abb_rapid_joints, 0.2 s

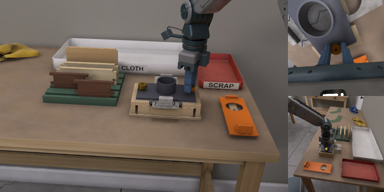R joints -12 30 -10 96 5 54 134, 590 40 77, 1 -1 -100, 72 -69 1, 23. Torso joints 434. Camera -186 422 496, 84 -26 -47, -29 -96 2
MoveAbsJ [-11.6,30.3,-9.5,95.8,5.3,53.6,133.8], vmax, fine, tool0;
g_MoveTo 23.2;
Set_torso [434.1];

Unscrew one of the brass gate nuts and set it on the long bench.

MoveAbsJ [-6.6,30.1,-2.8,95.6,1.3,53.8,107.0], vmax, fine, tool0;
g_MoveTo 13.7;
